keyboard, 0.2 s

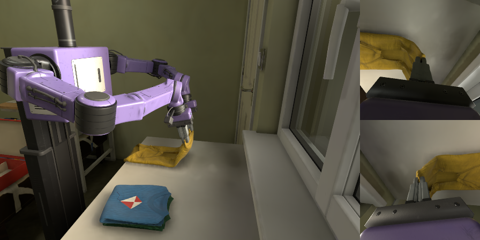R 25 368 818, 26 96 9, -95 24 19, 4. L 48 369 936, 20 96 -18, 95 -23 -18, 3. Base. Camera 1258, 0 33 94, 100 -1 0

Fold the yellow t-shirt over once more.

R> x3 L> x2
